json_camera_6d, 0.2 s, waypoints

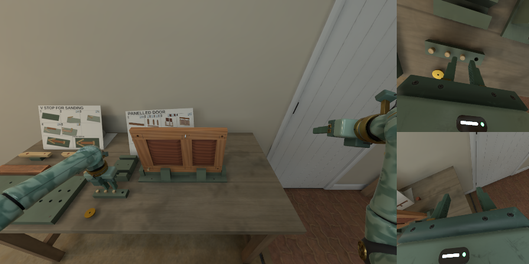R 442 0 448, 16 5 99, 98 13 -17, 62. L -410 257 621, 0 81 59, 100 0 0, 28. Base. Head 0 36. Camera 645, 0 -81 -59
{"right": {"position": [0.442, 0.000, 0.448], "rotation": [0.132, -0.991, 0.029, 0.978, 0.126, -0.167], "gripper": 0.062}, "left": {"position": [-0.410, 0.257, 0.621], "rotation": [-0.004, -0.591, 0.807, 1.000, -0.002, 0.004], "gripper": 0.028}, "base": [0.000, 0.000, 0.000], "head": [0.000, 0.629]}

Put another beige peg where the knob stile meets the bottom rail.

{"right": {"position": [0.442, 0.000, 0.448], "rotation": [0.132, -0.991, 0.029, 0.978, 0.126, -0.167], "gripper": 0.062}, "left": {"position": [-0.411, 0.275, 0.634], "rotation": [-0.004, -0.592, 0.806, 1.000, -0.002, 0.003], "gripper": 0.028}, "base": [0.000, 0.000, 0.000], "head": [-0.001, 0.629]}
